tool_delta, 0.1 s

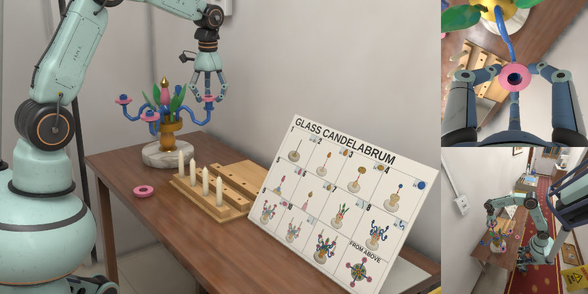R -43 441 1506, -2 100 2, 83 0 55, 50, tips 0 -32 146, 29 16 146, -29 17 144. Base. Camera 669, 0 38 93, 100 1 0

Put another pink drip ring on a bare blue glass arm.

R501500517501501500485t500509497i489494496m511494497 B500500500
